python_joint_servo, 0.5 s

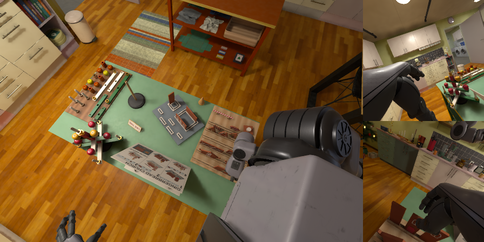R joints -59 15 127 47 -81 -96, -36 -223 169, -21 -2 -98, -15 99 1, 21, tips 15 29 124, 22 65 125, 5 65 125, -11 40 66, -27 38 59. L joints -29 6 140 13 -43 10, 394 238 394, 50 -28 -82, -87 -9 -49, 96, tips 15 12 123, 26 -105 124, 5 -106 125, -16 -106 122, -40 -102 103. Torso joints 714. Base. Head -59 69. Camera 189 -48 1001, 19 -31 -93, -85 -52 0
right.servo_j([-1.029, 0.255, 2.214, 0.812, -1.414, -1.674])
right.gripper.move(0.021)
right.move_thumb(0.015, 0.029, 0.124)
right.move_index(0.022, 0.065, 0.125)
right.move_middle(0.005, 0.065, 0.125)
right.move_ring(-0.011, 0.040, 0.066)
right.move_little(-0.027, 0.038, 0.059)
left.servo_j([-0.499, 0.096, 2.451, 0.228, -0.755, 0.176])
left.gripper.move(0.096)
left.move_thumb(0.015, 0.012, 0.123)
left.move_index(0.026, -0.105, 0.124)
left.move_middle(0.005, -0.106, 0.125)
left.move_ring(-0.016, -0.106, 0.122)
left.move_little(-0.040, -0.102, 0.103)
torso.move(0.714)
base.move(0.000, 0.000, 0.000)
head.move(-1.023, 1.202)

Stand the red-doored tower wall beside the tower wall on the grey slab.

right.servo_j([-0.978, 0.219, 2.125, 0.797, -1.408, -1.722])
right.gripper.move(0.018)
right.move_thumb(0.015, 0.032, 0.124)
right.move_middle(0.005, 0.063, 0.125)
right.move_ring(-0.011, 0.040, 0.065)
head.move(-1.021, 1.201)
